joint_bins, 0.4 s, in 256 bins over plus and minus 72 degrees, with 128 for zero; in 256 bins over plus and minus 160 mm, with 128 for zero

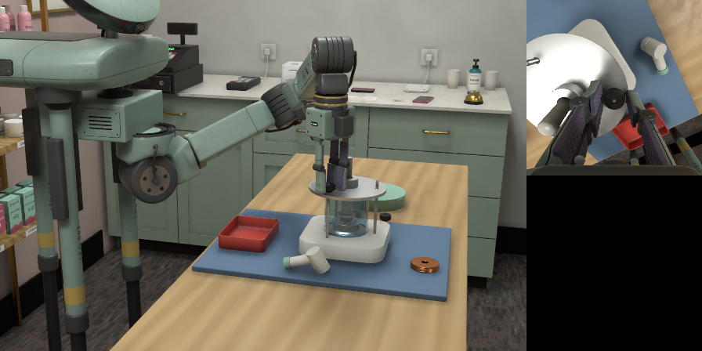R joints -41 110 62 98 64 113 147, 652 -92 166, 0 0 -100, -57 -82 0, 31. Torso joints 602. Base. Camera 879 -1408 564, -25 93 -28, 96 26 0

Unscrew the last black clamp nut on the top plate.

128 129 129 128 127 127 122 31 128 128 128 128
